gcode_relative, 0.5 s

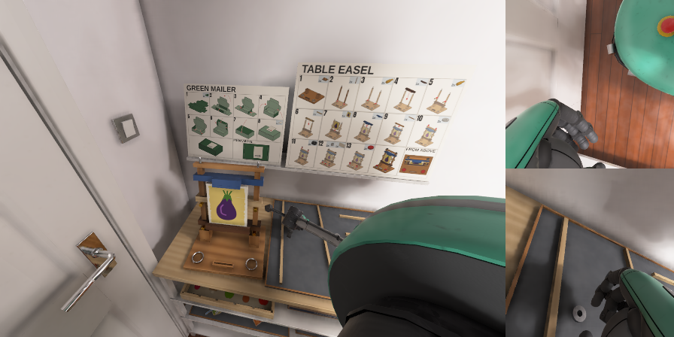R 375 -496 808, 0 -1 -100, 36 -93 1, 18, tips 16 24 107, 17 71 108, 6 44 74, -10 40 66, -21 39 60. L 4 360 482, -68 16 -72, -73 -9 67, 25, tips 15 -27 124, 21 -67 126, 4 -66 125, -12 -68 122, -27 -70 109. Base. Head -36 31. Camera 83 -53 1450, 68 -50 -53, -59 -81 1

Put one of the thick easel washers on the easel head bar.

T1 G91 G1 X7.4 Y-7.6 Z-24.4 A-0.2 B0.4 C0.3 S18.7
T2 G91 G1 X0.0 Y0.0 Z0.0 A0.0 B0.0 C0.0 S25.2
